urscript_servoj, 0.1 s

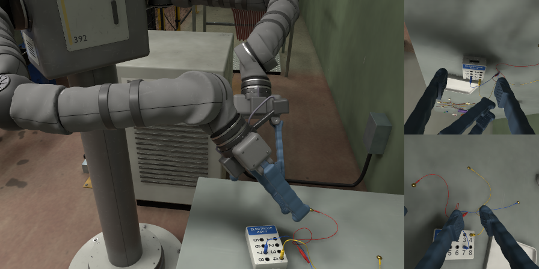R joints 74 11 -72 65 -142 67 -41, 765 48 117, 55 37 -75, 83 -33 44, 26. L joints 89 40 -101 101 -128 51 -159, 649 77 103, 50 -40 -76, 63 78 0, 76. Camera 1034 -351 553, -68 51 -53, 60 80 -1
servoj([1.2946, 0.1920, -1.2528, 1.1356, -2.4698, 1.1614, -0.7119]) # right
rq_move(201) # right
servoj([1.5594, 0.6913, -1.7570, 1.7650, -2.2266, 0.8815, -2.7806]) # left
rq_move(99) # left

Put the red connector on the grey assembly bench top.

servoj([1.2885, 0.1931, -1.2482, 1.1390, -2.4808, 1.1577, -0.6873]) # right
servoj([1.5639, 0.7101, -1.7578, 1.7812, -2.2229, 0.8821, -2.7858]) # left
rq_move(92) # left
